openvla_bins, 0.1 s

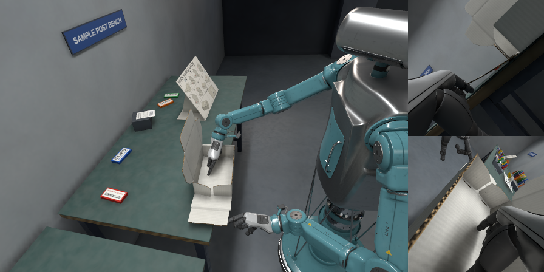R 43 143 1103, -10 74 66, -39 58 -71, 69, tips 15 -12 122, 15 101 125, 6 43 74. L 128 356 885, -60 58 55, 80 50 35, 71, tips 15 12 123, 15 -105 124, 6 -44 75. Base. Camera 1604, -10 -79 -61

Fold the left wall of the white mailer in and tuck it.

128 128 128 128 128 128 143 128 128 128 128 128 128 128 128 128 127 116 123 133 128 128 191 128 128 128 128 128 128 128 128 128 128 128 128
